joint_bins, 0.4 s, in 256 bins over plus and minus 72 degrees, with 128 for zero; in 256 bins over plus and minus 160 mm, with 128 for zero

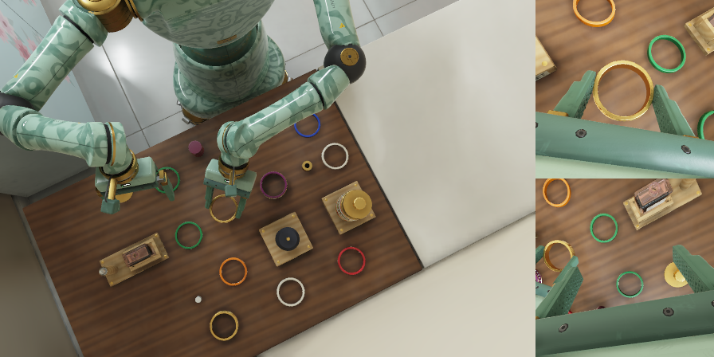R joints 108 61 -64 113 -146 128 13, 558 -317 988, 39 -6 -92, -18 -98 -1, 110. L joints 102 -2 -89 79 -146 69 32, 624 -169 860, 53 -44 -73, -63 -78 1, 69. Torso joints 166. Base. Camera 733 -97 1924, -13 5 -99, 36 93 0

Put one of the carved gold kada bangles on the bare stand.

128 128 128 128 128 128 128 255 139 134 135 120 142 133 114 127 128 128 128 128
